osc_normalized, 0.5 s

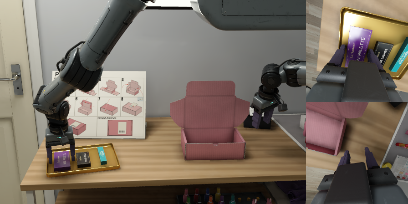R 409 -183 135, 31 -1 -95, 45 -88 16, 47. L 370 575 24, 17 3 -99, 20 -98 0, 70. Base. Camera -871 299 655, 95 -5 -32, -5 -100 0

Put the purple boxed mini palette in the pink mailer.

[0.000, 0.000, 0.000, 0.000, 0.000, 0.000, 0.00, 0.000, -0.001, -0.019, 0.009, 0.001, -0.001, -0.37, 0.000, 0.000, 0.000]
